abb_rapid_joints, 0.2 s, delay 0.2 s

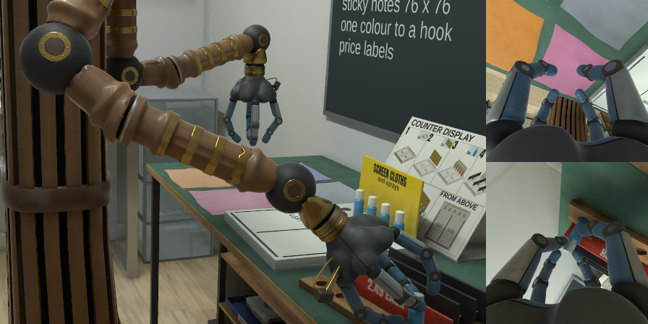R joints -27 -40 42 98 18 -18 -78, 402 -606 90, 71 -29 -64, 38 92 0, 20, tips 0 -12 178, 45 0 179, 0 28 179, -32 0 179. L joints 9 -6 4 114 0 -108 152, 470 330 178, 0 0 -100, 97 -26 0, 60, tips 0 40 179, 40 0 179, 0 -40 179, -40 0 179. Torso joints 642. Base. Camera -239 -1459 548, 35 91 -23, 94 -35 4
T_ROB_R: MoveAbsJ [-27.1,-40.3,42.1,97.9,18.2,-18.4,-78.2], vmax, fine, tool0;
T_ROB_R: g_MoveTo 20.2;
T_ROB_R: Set_thumb [0.0,-11.7,177.6];
T_ROB_R: Set_index [44.7,-0.2,178.7];
T_ROB_R: Set_middle [0.1,28.1,178.8];
T_ROB_R: Set_ring [-32.2,0.2,178.5];
T_ROB_L: MoveAbsJ [8.7,-6.2,3.9,114.4,0.4,-108.1,152.5], vmax, fine, tool0;
T_ROB_L: g_MoveTo 60.0;
T_ROB_L: Set_thumb [0.0,39.8,178.8];
T_ROB_L: Set_index [39.5,0.0,178.8];
T_ROB_L: Set_middle [0.0,-39.8,178.8];
T_ROB_L: Set_ring [-39.5,0.0,178.8];
Set_torso [642.4];
Set_base [0.0,0.0,0.0];

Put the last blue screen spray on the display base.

T_ROB_R: g_MoveTo 2.3;
T_ROB_R: Set_thumb [0.0,-6.3,176.5];
T_ROB_R: Set_index [44.3,-0.2,178.8];
T_ROB_R: Set_middle [0.1,24.9,179.0];
T_ROB_L: g_MoveTo 60.3;
T_ROB_L: Set_index [39.9,0.0,179.0];
T_ROB_L: Set_middle [0.0,-40.1,179.0];
T_ROB_L: Set_ring [-39.9,0.0,179.0];
Set_base [0.0,0.2,0.0];
